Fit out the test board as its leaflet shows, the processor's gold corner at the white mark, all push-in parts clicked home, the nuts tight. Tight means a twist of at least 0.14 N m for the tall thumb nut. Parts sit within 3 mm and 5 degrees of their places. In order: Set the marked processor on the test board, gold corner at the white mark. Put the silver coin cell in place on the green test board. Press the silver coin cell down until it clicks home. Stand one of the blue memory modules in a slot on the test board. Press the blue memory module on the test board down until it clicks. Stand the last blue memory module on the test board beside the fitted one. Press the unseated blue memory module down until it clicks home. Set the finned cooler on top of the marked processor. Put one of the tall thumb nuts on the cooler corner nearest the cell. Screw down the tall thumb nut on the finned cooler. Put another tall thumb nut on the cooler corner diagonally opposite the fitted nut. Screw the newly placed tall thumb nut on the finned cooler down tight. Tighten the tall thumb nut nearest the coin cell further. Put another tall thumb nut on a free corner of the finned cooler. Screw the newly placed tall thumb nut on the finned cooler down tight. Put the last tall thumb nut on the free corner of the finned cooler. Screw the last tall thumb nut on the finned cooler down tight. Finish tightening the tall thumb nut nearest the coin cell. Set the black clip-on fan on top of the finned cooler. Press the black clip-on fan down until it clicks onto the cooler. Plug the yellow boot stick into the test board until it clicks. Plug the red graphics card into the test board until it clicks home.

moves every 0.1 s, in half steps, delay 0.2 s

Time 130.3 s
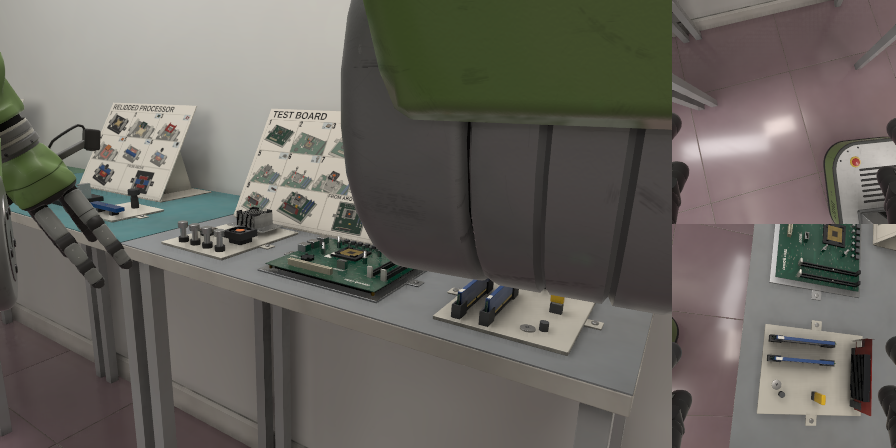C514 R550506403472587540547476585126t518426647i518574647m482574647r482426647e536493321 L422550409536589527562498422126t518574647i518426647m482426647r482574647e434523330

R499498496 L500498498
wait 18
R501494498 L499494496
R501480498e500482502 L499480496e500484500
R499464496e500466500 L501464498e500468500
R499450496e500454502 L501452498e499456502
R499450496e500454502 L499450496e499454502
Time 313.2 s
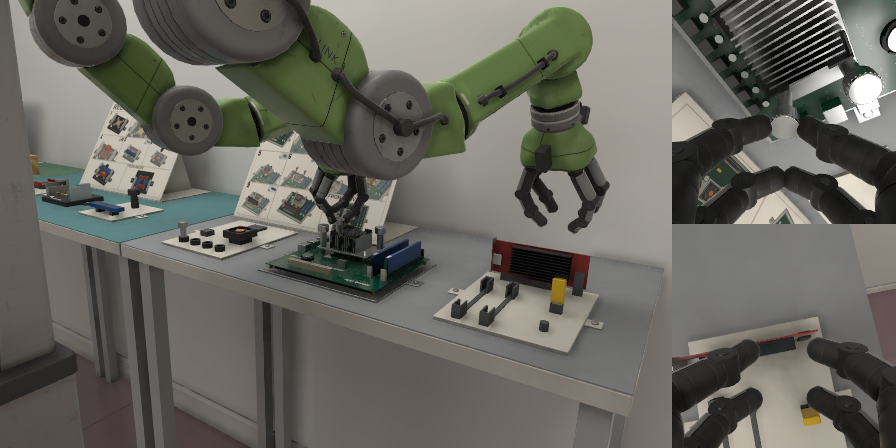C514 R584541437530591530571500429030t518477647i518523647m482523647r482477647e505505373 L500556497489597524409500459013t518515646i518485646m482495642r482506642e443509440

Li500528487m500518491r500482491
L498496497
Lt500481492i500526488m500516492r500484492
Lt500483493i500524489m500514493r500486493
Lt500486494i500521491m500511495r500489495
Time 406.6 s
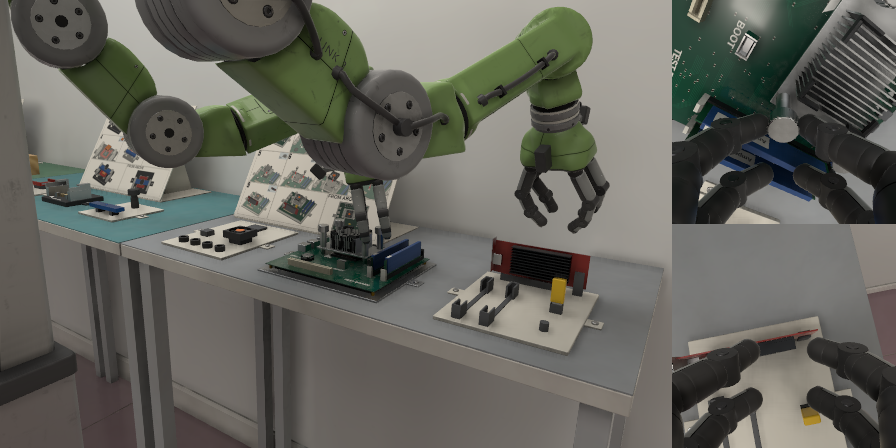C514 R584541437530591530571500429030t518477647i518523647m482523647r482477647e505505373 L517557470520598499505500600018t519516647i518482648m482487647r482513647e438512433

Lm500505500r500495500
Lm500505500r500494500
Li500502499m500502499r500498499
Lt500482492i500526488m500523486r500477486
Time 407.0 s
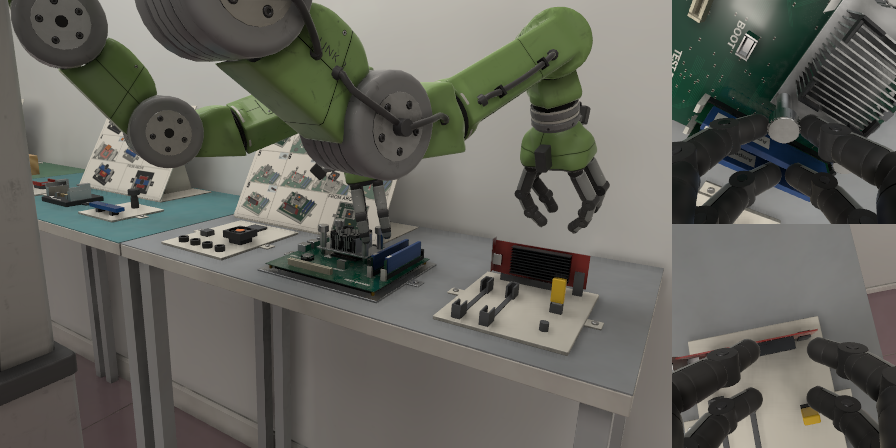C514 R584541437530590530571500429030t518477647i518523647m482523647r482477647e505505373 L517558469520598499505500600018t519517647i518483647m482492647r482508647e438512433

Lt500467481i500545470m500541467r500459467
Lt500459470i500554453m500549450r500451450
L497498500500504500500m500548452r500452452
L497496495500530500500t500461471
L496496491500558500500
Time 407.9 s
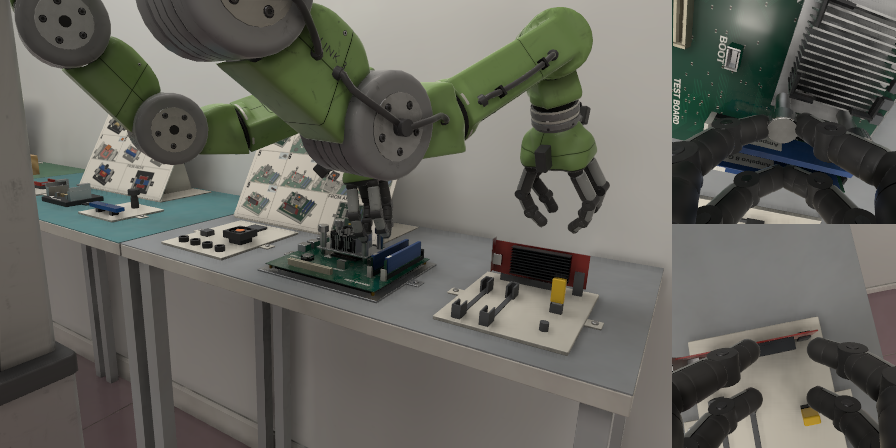C514 R584541437530591530571500429030t518477647i518523647m482523647r482477647e505505373 L517558468518598491545500589011t521512644i518485646m482496644r482504644e440510435

L496496488499576498500
L500496486499570498500i501550456
L508490480499546498500t498470477i500544460m500548452r500452452
hold
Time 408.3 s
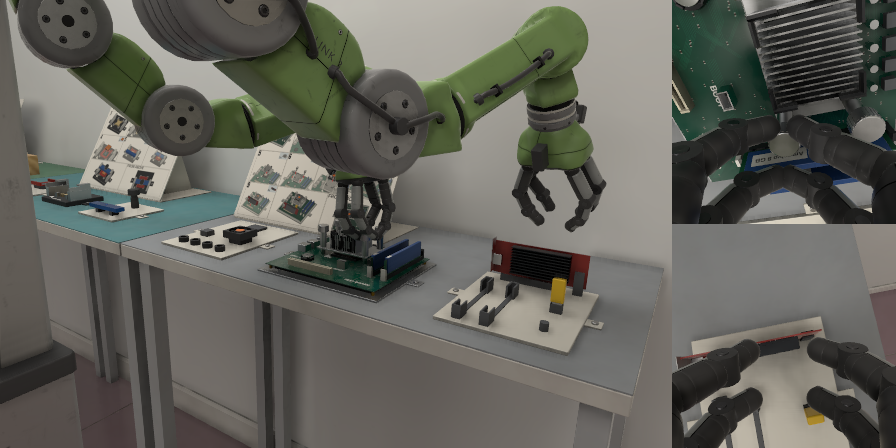C514 R583541438530590530571500429030t518477647i518523647m482523647r482477647e505505373 L514559468511598483584500554000t521505642i518493643m482496644r482504644e443508438

hold
hold
Lt497471478m500548453r500452453
Lt497479486i500535474m500538470r500462469
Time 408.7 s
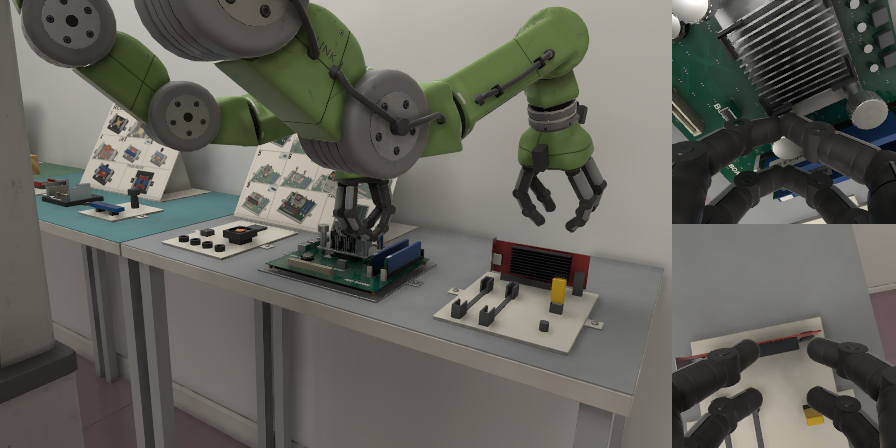C514 R583541438530590530571500429030t518477647i518523647m482523647r482477647e505505373 L513559468508598482590500543000t522504641i518493643m482496644r482504644e443507438

Lt497499499i500510495m500510493r500490493
Lt498515505i500488503m500486502r500514502
Lt497519506i500484504m500483502r500517502
Lt497521505i500483503
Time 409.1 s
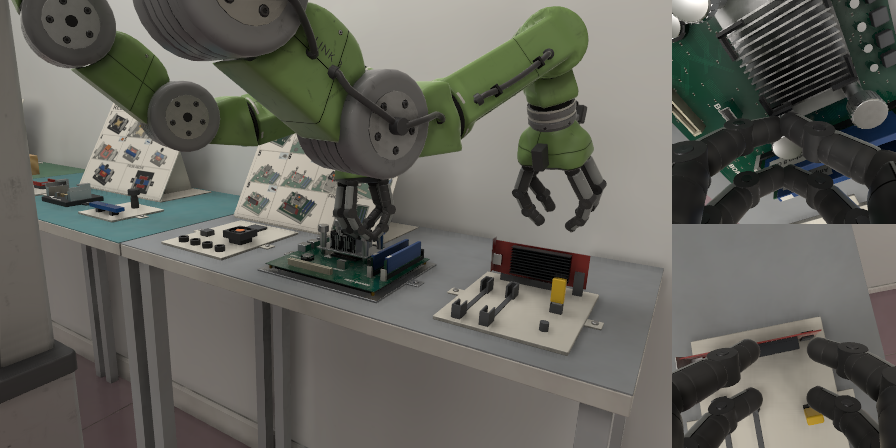C514 R583541438530590530571500429030t518477647i518523647m482523647r482477647e505505373 L514558468508598482590500543000t522506642i518492644m482494644r482506644e443507438

Lt497514502i500488502
L500500497t499502500i500497500
L497498502t500497500i500502500
L495484503t500495499
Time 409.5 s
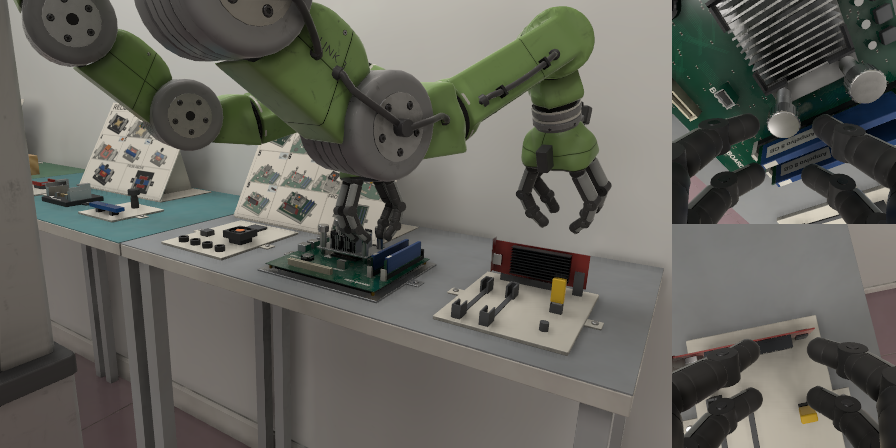C514 R584541436530590530571500429030t518477647i518523647m482523647r482477647e505505373 L516557465508598481591500542036t518527647i518475647m482479646r482521647e444507438

L492472506502494499500
L479474515503468500500
L462484529502438503500
L451492542502416503500
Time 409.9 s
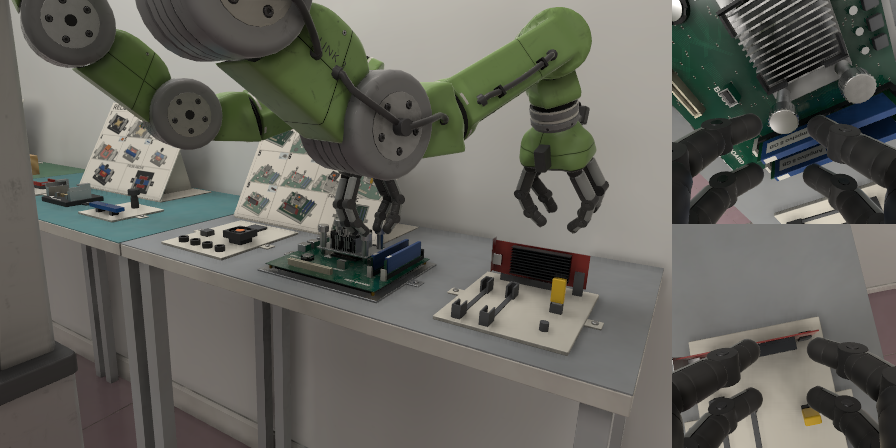C514 R584541437530591530571500429030t518477647i518523647m482523647r482477647e505505373 L514554467510598483586500551028t518522646i518478647m482479646r482521647e442507438

L446496548503406500500
L446500548502406499500
L451502545498416497500
L464504533498440497500
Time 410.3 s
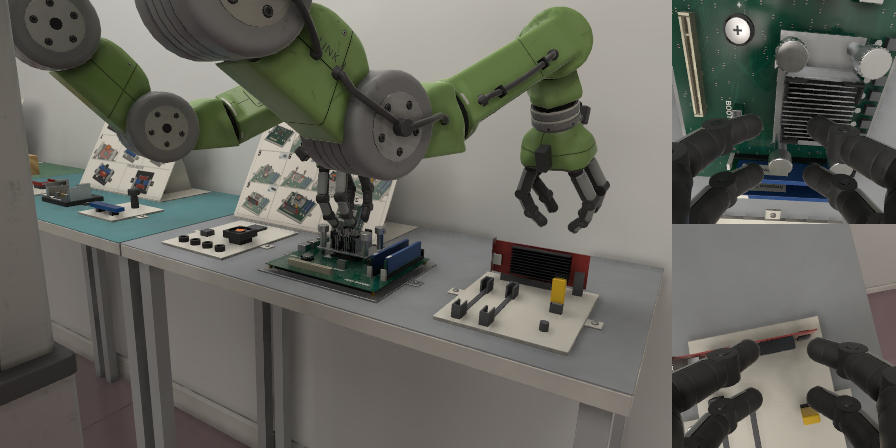C514 R584541437530590530571500429030t518477647i518523647m482523647r482477647e505505373 L503553477518598494537499593028t518522646i518478647m482479646r482521647e433512436

L478508518499462498500
L490506507500482500500
hold
hold
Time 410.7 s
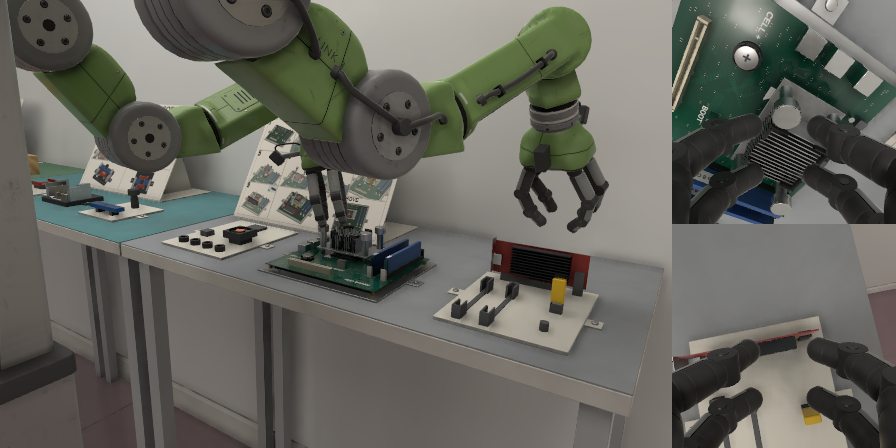C514 R584541437530590530571500429030t518477647i518523647m482523647r482477647e505505373 L498554482521598499505500600028t518522646i518478647m482479646r482521647e429515435

hold
L498512501
L500524500t500498500i500503500m500502500r500497500
L499518498t500496500i500505500m500505500r500495500
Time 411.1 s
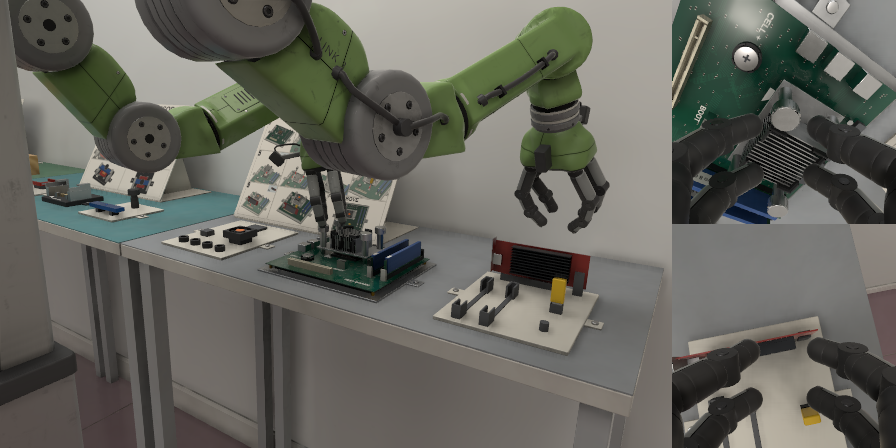C514 R584541437530590530571500429030t518477647i518523647m482523647r482477647e505505373 L498555483520598499505500600028t518522646i518478647m482479646r482522647e429515435

Li500505500r500495500
L497498500500500497500t500496500i500505500m500505500r500495500
Lt500496500i500505500m500505500r500495500
Lt500496500i500501500m500505500r500495500
